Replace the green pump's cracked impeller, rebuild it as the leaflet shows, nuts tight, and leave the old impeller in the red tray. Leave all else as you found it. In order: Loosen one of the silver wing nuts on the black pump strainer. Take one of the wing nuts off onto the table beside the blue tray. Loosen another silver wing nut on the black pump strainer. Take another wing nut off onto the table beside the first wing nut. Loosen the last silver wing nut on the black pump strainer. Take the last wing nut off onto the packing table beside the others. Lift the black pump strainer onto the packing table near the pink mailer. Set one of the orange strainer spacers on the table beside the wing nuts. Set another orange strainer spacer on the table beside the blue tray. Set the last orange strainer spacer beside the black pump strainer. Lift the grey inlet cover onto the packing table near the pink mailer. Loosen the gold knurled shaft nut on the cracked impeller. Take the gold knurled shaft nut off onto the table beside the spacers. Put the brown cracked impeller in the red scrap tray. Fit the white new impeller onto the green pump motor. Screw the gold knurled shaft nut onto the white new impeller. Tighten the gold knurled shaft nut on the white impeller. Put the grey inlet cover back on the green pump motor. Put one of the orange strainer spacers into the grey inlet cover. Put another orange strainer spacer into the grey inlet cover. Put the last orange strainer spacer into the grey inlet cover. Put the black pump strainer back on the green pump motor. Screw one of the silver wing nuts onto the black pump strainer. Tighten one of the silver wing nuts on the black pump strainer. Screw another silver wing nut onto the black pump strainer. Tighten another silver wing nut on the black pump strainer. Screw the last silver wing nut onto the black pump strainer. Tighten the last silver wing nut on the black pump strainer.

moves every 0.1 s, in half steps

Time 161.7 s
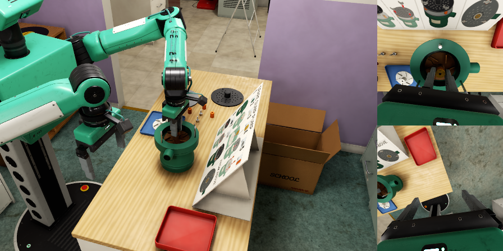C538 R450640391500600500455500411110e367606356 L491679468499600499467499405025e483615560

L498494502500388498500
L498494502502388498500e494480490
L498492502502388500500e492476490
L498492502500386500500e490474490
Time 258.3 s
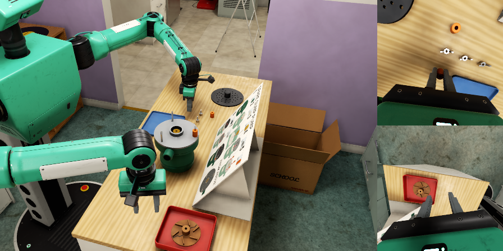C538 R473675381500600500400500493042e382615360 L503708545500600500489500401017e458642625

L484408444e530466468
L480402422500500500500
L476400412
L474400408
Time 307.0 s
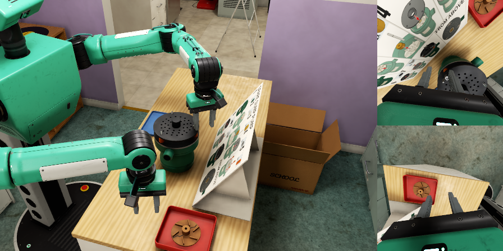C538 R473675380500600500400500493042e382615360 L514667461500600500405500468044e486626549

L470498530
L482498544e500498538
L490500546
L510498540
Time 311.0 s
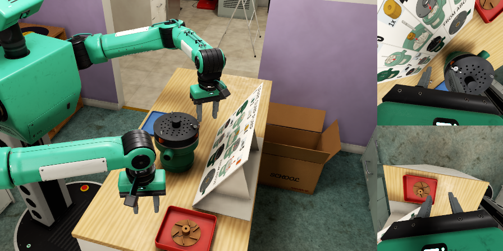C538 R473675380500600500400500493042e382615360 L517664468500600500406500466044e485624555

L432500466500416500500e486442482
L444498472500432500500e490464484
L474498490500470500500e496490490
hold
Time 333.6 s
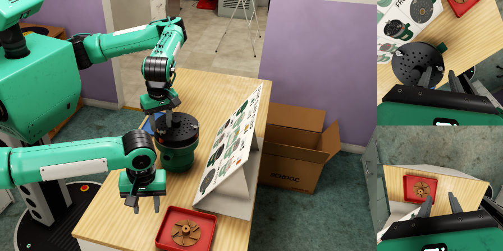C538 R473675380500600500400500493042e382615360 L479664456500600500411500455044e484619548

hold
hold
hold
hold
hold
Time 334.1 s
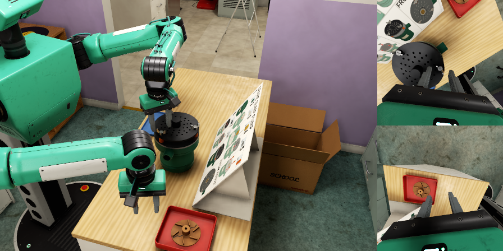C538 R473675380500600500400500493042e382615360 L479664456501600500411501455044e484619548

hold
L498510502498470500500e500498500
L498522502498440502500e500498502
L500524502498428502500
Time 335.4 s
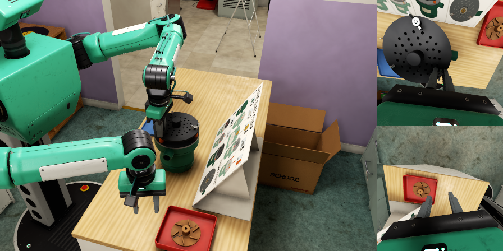C538 R473675380500600500400500493042e382615360 L479671456500600500470500405014e484618548

L498498500498598500500
L498498500500620500500e506524496
L498498500500622500500
L498498500500624500500e504518496
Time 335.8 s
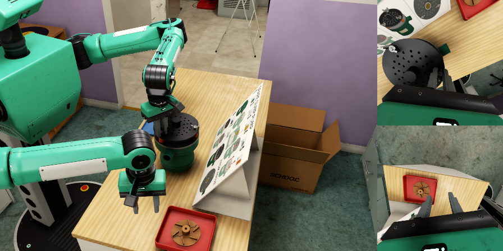C538 R473675380500600500400500493042e382615360 L479671456500600500412500452014e485622548

L498498500500624500500
L498498500500624500500
L498498500500622500500e504520494
L498498500500622500500
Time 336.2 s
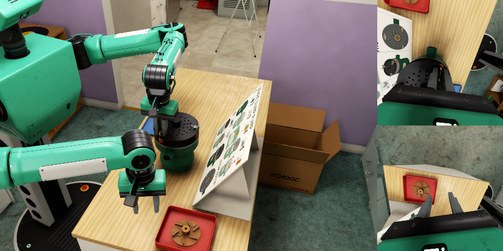C538 R473675380500600500400500493042e382615360 L479671456500600499407500537014e486626548

L498498500500622500500e502512494
L498498502500622500500
L500498502500624500500
L500498502500624500500e502516494
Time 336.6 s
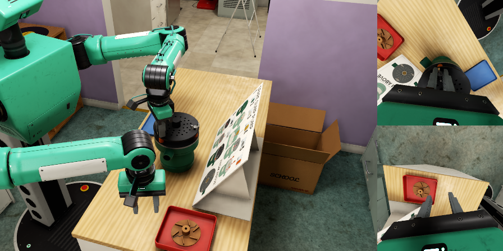C538 R473675380500600500400500493042e382615360 L479671456499600500469500595014e486629548

L500498500498618500500
L498498500498590498500
L498498502500500500500
hold
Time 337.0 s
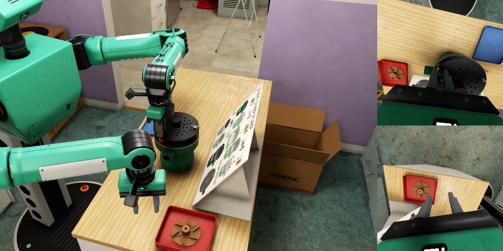C538 R473675380500600500400500493042e382615360 L479671456499600500519500598014e486631547

hold
hold
hold
L498498500500498500526
hold
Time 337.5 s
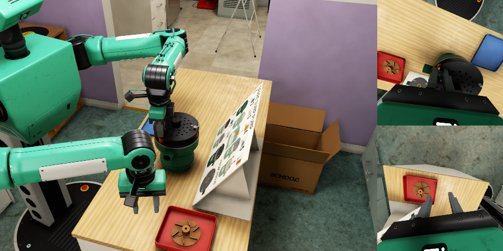C538 R473675380500600500400500493042e382615360 L479671456499600500510500599018e486631547

hold
hold
hold
hold
L498476502
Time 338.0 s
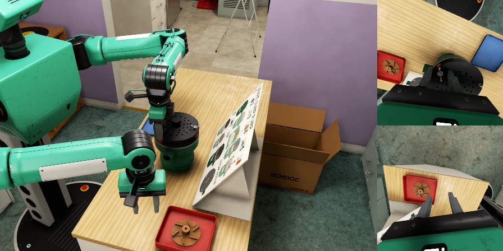C538 R473675380500600500400500493042e382615360 L479671456499600500510500600040e486631547

L500454504500500498500e496474500
L504444514e494466506
L510450528500494498500
L522468554500482500500
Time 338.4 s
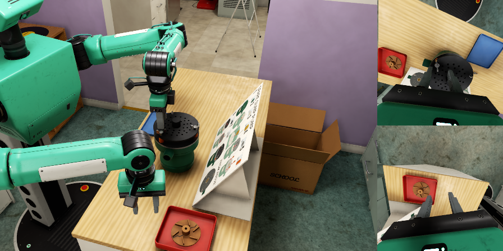C538 R473675380500600500400500493042e382615360 L480660459500600500507500600040e485625549

L534486578500468500500
L547502604500450500500
L553504618500436500500e491510608
L557506626500424500500e483508614
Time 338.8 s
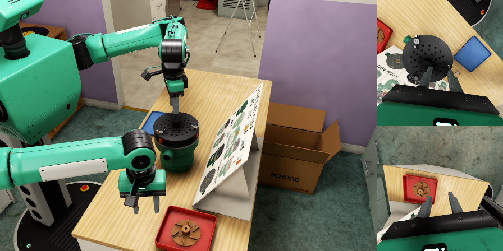C538 R473675380500600500400500493042e382615360 L491661481500600500469500595040e485626568

L555508624500418500500e477510610
L551524616500414500500e475520598
L547542606502414500500e474526586
L538572588502416500500e476534572
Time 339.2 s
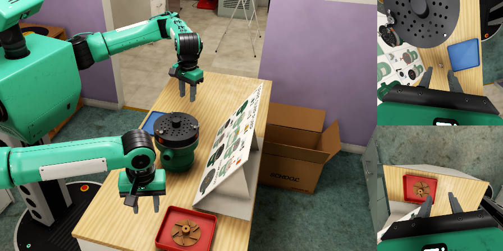C538 R473675380500600500400500493042e382615360 L502667504500600500420500559040e479630590

L530598570500418500500
L522616552500422498500
L516622540500428500500
L510614528500442500500
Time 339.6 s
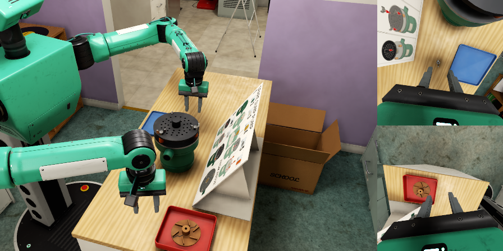C538 R473675380500600500400500493042e382615360 L507692514499600500400500509040e475639601

L506598522500458500500e494534514
L504572514500476498500e498522504
L500544508500490498500e500512500
L498520502
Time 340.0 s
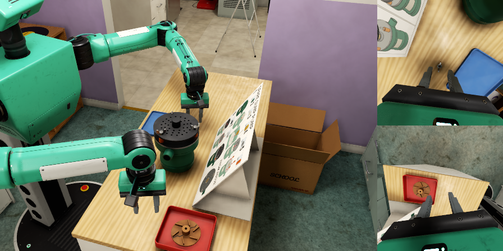C538 R473675380500600500400500493042e382615360 L508706517500600500400500493040e474645604

hold
L498498498500500500500
hold
L498498500
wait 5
L498496498
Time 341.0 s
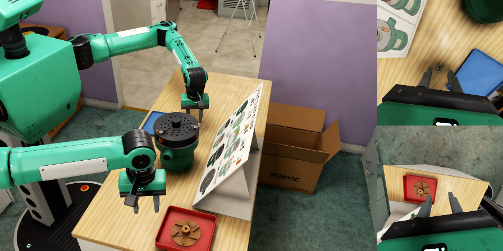C538 R473675380500600500400500493042e382615360 L508706517500600500400500493040e474645603

hold
hold
hold
L498512498
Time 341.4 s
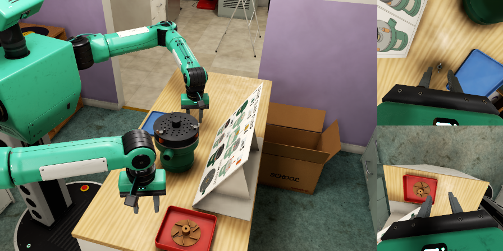C538 R473675380500600500400500493042e382615360 L508706517500600500400500493040e474645603

L500526498500502500500
L500536500
L498536500500502500500
L498528500
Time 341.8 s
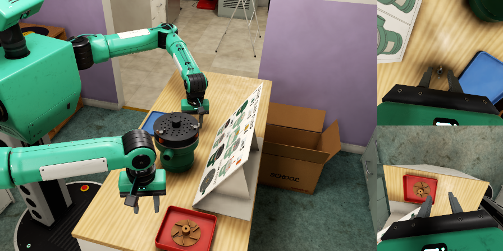C538 R473675380500600500400500493042e382615360 L508713516500600500400500495040e475647603

L498518500
L498508500
hold
hold
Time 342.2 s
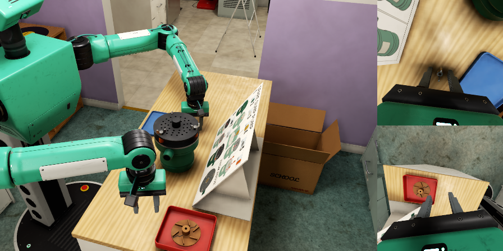C538 R473675380500600500400500493042e382615360 L508715516500600500400500495040e475649602

L498496500500500500460
hold
L498498500
hold
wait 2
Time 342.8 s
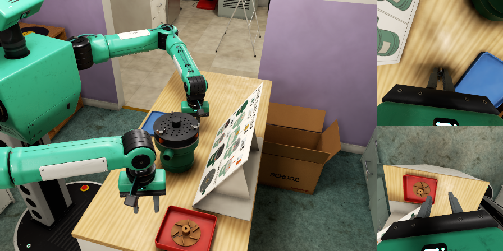C538 R473675380500600500400500493042e382615360 L508715516500600500400500495014e475649602

L496484500
L496466500
L496442496500490498500
Re506504502 L494424492502474498500e504470492
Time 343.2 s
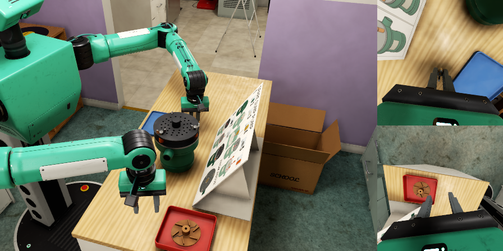C538 R473675380500600500400500493042e382615360 L508707516500600500401500490014e475647603

L490410486502444500500e506464490
L486402482500418500500e508466484
L486406480500404500500e508470484
L486414480500398500500e508468482
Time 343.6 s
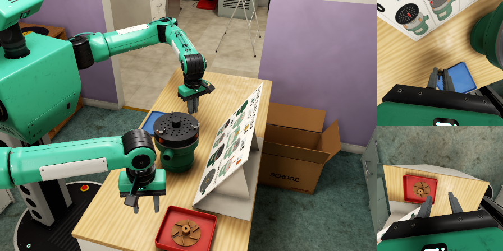C538 R473675380500600500400500493042e382615360 L506688512500600500423500436014e476639601

L486424482500398500500e508464478
L488426482500400500500
L486426480500398500500
L482432478500398498500
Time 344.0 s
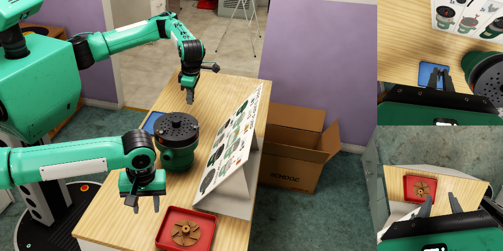C538 R473675380500600500400500493042e382615360 L503673509500600500485500401014e477632597

L480436472500398498500e508466472
L476440464500400500500e508462468
L468446454498398500500e510460458
L462456446500400498500e512464452
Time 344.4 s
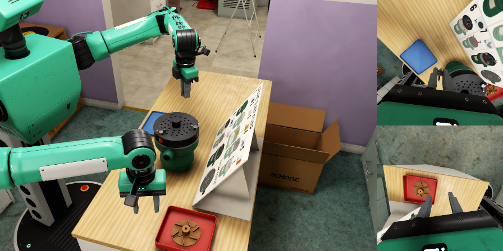C538 R473675380500600500400500493042e382615360 L498662500500600500555500416014e478625591

L454466436500402498500e512462444
L452476430500406500500
L456486436498424500500
L464496448498448500500
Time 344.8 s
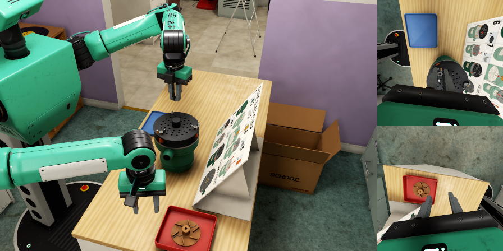C538 R473675380500600500400500493042e382615360 L489658487500600500592500462014e480618579

L476508470498472500500
L488516486
L496514496500498500500
L498504500
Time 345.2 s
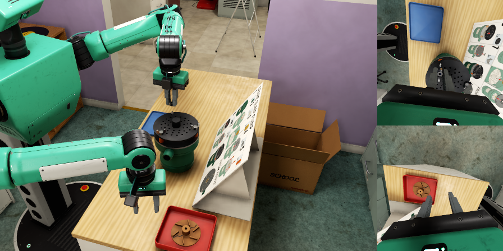C538 R473675380500600500400500493042e382615360 L487660484500600500595500470014e481618576

hold
hold
hold
hold
hold
L498498502
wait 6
L498514502
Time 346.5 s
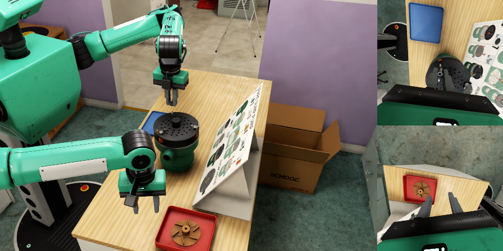C538 R473675380500600500400500493042e382615360 L487660484500600500595500470014e481618576

L500528504
L500534504500498498500
L500532502
L498526502
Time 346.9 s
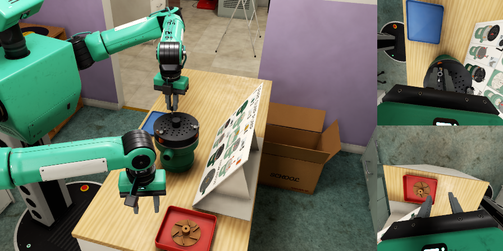C538 R473675380500600500400500493042e382615360 L487667485501600500596499470014e482621576

L498518502
hold
L498502500
hold
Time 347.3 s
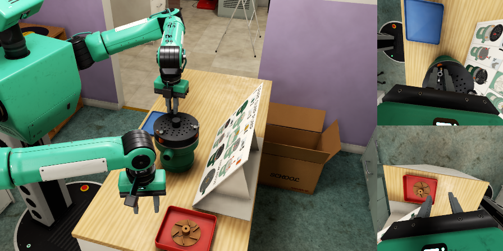C538 R473675380500600500400500493042e382615360 L487669485501600500596499470014e482622577

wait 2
L498502500
L498506500500508500500
L498504498498550500500e502506498
L498502498500596502500
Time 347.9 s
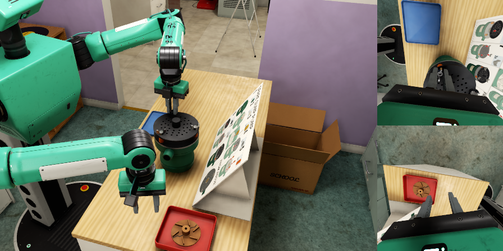C538 R473675380500600500400500493042e382615360 L487670485501600500591499458014e482622577

R498500500 L498502498500620502500
L498502498500624502500e506520494
L498502498500626500500
L496502498500626500500
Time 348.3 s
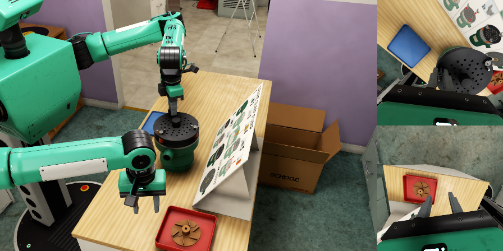C538 R473675380500600500400500493042e382615360 L487670485501600500526500404014e483625576

L496502498502626502500e506518492
L496502498502628502500
L496502498502626500500e504512492
L496502498500624500500
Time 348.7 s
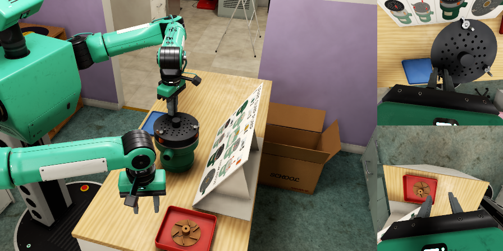C538 R473675380500600500400500493042e382615360 L487670484501600500441500419014e484628576

L496502498502624500500
L496502500502618500500e504514492
L496502500502576500500
L496502500500532500500
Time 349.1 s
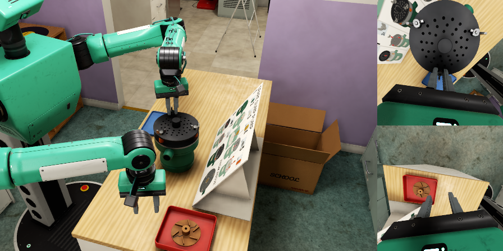C538 R473675380500600500400500493042e382615360 L487670484501600500402501482014e484631575

hold
hold
L498498500
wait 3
L498498500500500500530
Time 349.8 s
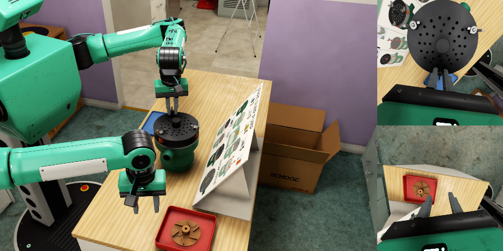C538 R473675380500600500400500493042e382615360 L487670484501600500401501485014e484631575

hold
hold
hold
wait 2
L496488502
